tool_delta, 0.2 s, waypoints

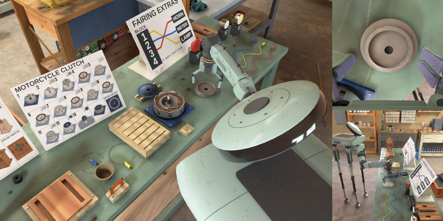R 195 972 1133, 0 100 0, 98 0 -20, 119. Base. Camera 1837, -1 72 70, 100 1 0

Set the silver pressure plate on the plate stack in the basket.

R501501509
